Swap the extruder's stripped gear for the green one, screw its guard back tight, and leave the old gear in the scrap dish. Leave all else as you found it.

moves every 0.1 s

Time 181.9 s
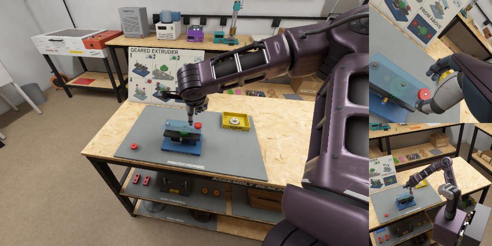C542 R506580348500600500523500597046t513510604i520569605m505568605r492534555l482533549e565515309 E476542

R446495497500493500500e454490511
R440500497500493500500l500499501e449493511
R441500496500494500500e449497508
R440500496501493501500e449501506
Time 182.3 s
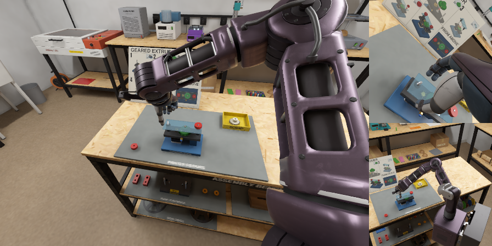C542 R481580346501600499513501599046t513510604i520569605m505568605r492534555l482533550e544512313 E476542

R441500496501493501500e450502502
R441500496500493501500e449502498
R442503496500493500500e451507497
R453519496501494500500e459516501
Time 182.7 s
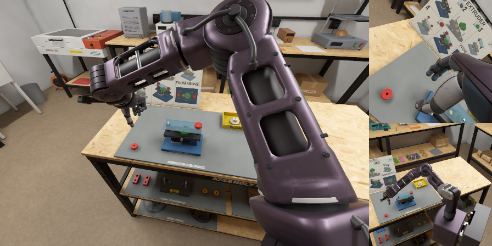C542 R456582345501600499503501600046t513510604i520569605m505568605r492534555l482532550e521514313 E476542

R468536497501495501500e469523505
R484544499501496501500
R496545500500497501500e493532513
R501538500e499530512
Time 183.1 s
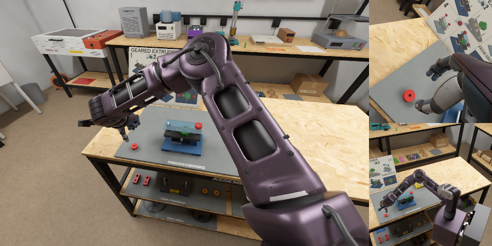C542 R450600345501600499497501600046t513510604i520569605m505568605r492534555l482532550e512525316 E476542

R501530500
R500516499501500500500
R500504498
hold
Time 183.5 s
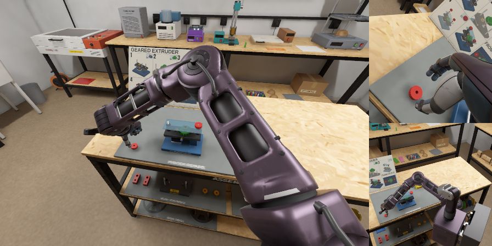C542 R450606345500600500497500600046t513510604i520569605m505568605r492534555l482532550e511531318 E476542

hold
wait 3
R500500500
hold
hold
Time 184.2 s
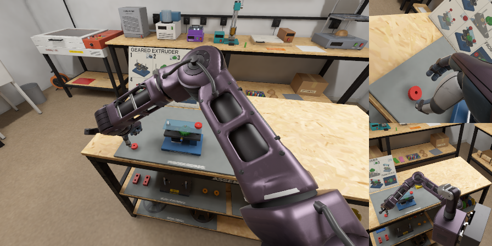C542 R450606345500600500497500600046t513510604i520569605m505568605r492534555l482532550e511531318 E476542

hold
R500506498t500503500i500499500m500499500
R500513498t500509500i500496500m500496500r500500499l500501499e500512504
R500518499t500504500i500498500m500499500r500499500e501519506
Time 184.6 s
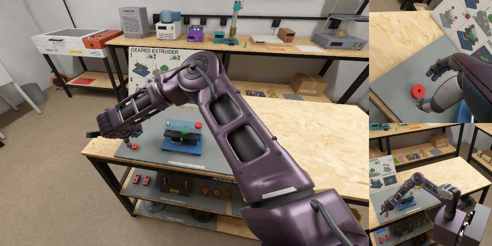C542 R450610345500600500497500600039t513515604i520567605m505566605r492534555l482533550e511533319 E476542

R500519499t500510499i499495499m500495499r500500499l500500498e500519505
R500515499t500497500i500499500m500499500r500500501l501500501
R500511498
R499506498m500501501
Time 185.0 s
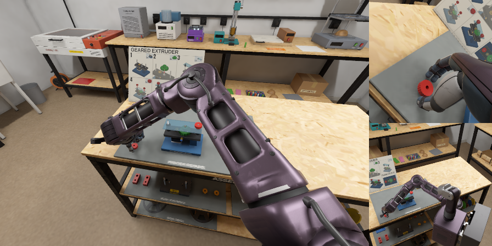C542 R450616345500600500497500600038t513515604i520565605m505565605r492534555l482533550e511539320 E476542

hold
Rm500501500
R500499499t500505500i500495500m500495500
hold
Ri500495500m500495500
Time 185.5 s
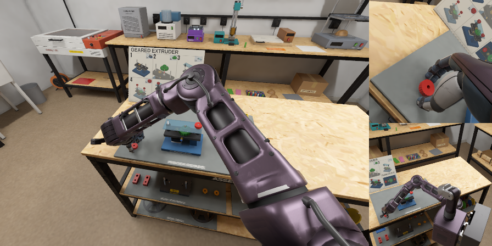C542 R450617345500600500497500600033t513516604i520562605m505562605r492534556l482533550e511540320 E476542

Rt500504500i500495500m500495500
Ri500495500m500495500
Rt500503500i500495500m500495500
Rt500503500i500495500m500495500
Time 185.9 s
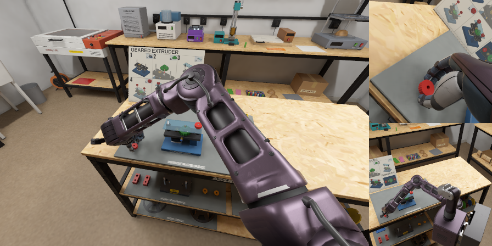C542 R450617345500600500497500600025t513519604i520557605m505557605r492534556l482533550e511540320 E476542

Rt500499500i500495500m500499500
Rt500506499i499498499m500497499r500500499l500500499
Rt501513497i499496498m500495497r500500497l500500498
Rt502520495i499494498m500492497
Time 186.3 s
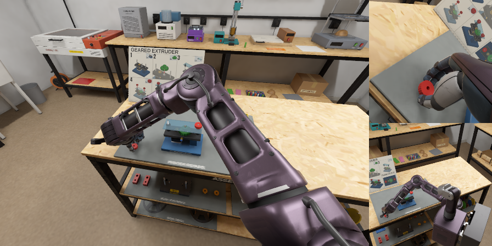C542 R450617345500600500497500600023t513520604i520555605m505555605r492534555l482533550e511540320 E476542

Rt502518495i499492498l500500498
Ri499491498m499491497r500500498l501500498
Rr500500498
Rr500500498l501500498
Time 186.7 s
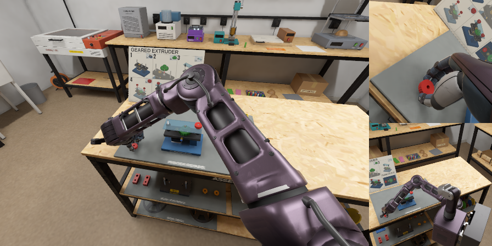C542 R450617345500600500497500600021t513521604i520555605m505555605r492534552l483533547e511540320 E476542

R500498499r500500498l500500498
R500490499
R500480499t501517495r500500498l500500498
R500470498
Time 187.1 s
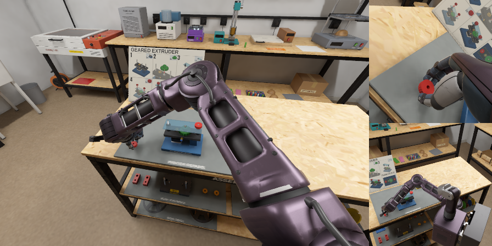C542 R450612345500600500497500600021t513521604i520555606m504555605r492534550l482533545e512537320 E476542

R499462498500497500500e508476496
R500455499500484500500i498490497r500501498l500501499e520471497
R500452499500469500500e534474500
R502451500500462500500e540479500
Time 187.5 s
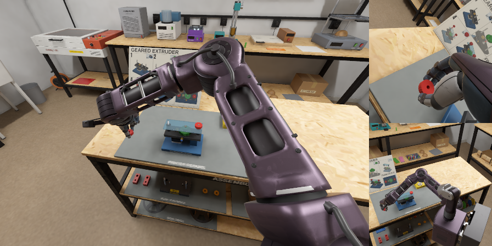C542 R450594345500600500473500596021t513521604i520555605m504555605r492534548l482534544e521527319 E476542

R505456500500460500500e541486500
R514466502500459500500
R525478505499459500500t500517495r499501499l500501499
R536489508499458500500
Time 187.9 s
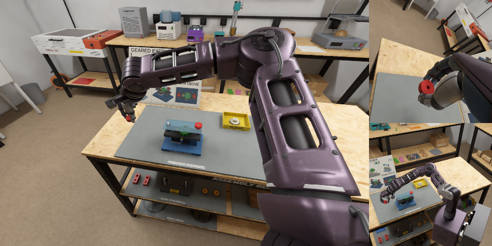C542 R456579346501600500423500564021t513521604i520555605m504555605r492535547l482535543e540525320 E476542

R543498510500458500500
R546502511500458500500
R546503510499458500500
R542505509499460500500
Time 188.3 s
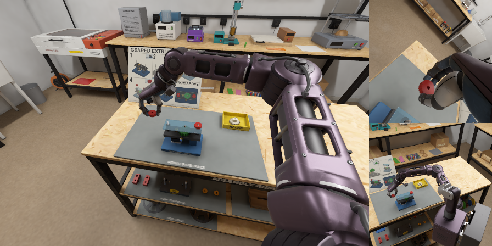C542 R476579351500600501400500506021t512521604i520555605m504555605r491535547l482535543e557538321 E476542

R534509507499463500500e503519503
R520515503499470499500e492513505
R507518500499477499500
R500512498499487499500
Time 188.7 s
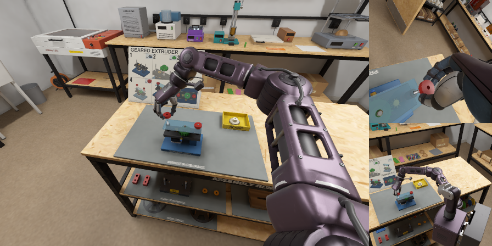C542 R485584353499600500408500461021t512521604i520555605m504555605r491535547l482535543e556545323 E476542

hold
R500501498
hold
R500500499
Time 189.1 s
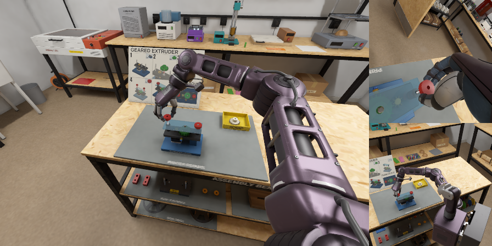C542 R485585353500600500409500458021t512521604i520555605m504555605r491535547l482535543e555546323 E476542

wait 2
R499500499
R499502499
R499503499
R500504499
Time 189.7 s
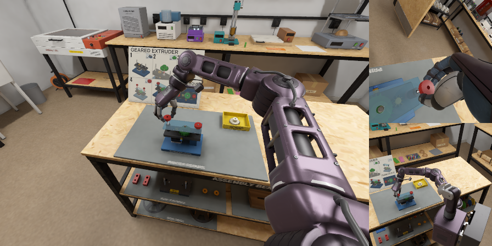C542 R485586353500600500409500458021t512521604i520555605m504555605r491535547l482535543e555546323 E476542

R500504499
R500503498
hold
R500502499
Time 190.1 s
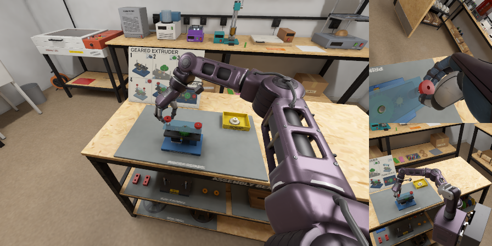C542 R485587353500600500409500458021t512521604i520555605m504555605r491535547l482535543e555547323 E476542

hold
hold
R500502499t502519494i499489496r500501500
R500504499
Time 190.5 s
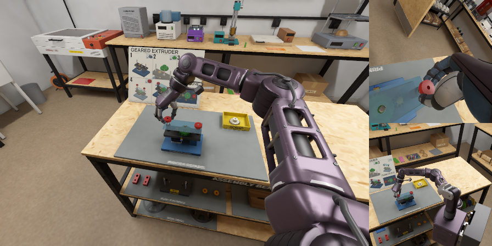C542 R485588353500600500409500458021t512521604i520555605m504555605r491536547l482535543e555547323 E476542

R499505499m501490496
R499504499501504500500
R500502499501523500500
R501500499501542500500e529488490
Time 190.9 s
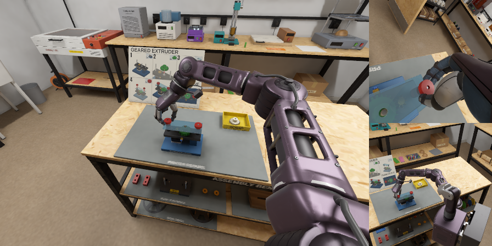C542 R485590353500600500404501471021t512521604i521554605m506555605r491536547l482535543e559547322 E476542

R501500499500549500500
R500500499500548501500
R500500499500546501500t504519494
R500500499500545500500
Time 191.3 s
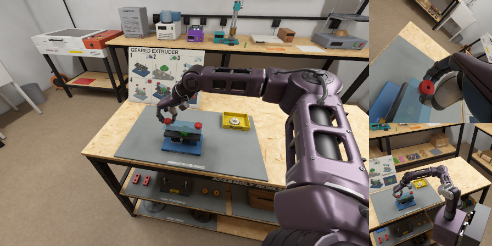C542 R485590353500600500409500541021t511522604i521555605m506555605r491536547l482535543e567540318 E476542

R500500499500547500500
R500500498500550500500
R500500498500554500500
R499500498500555499500e460478506
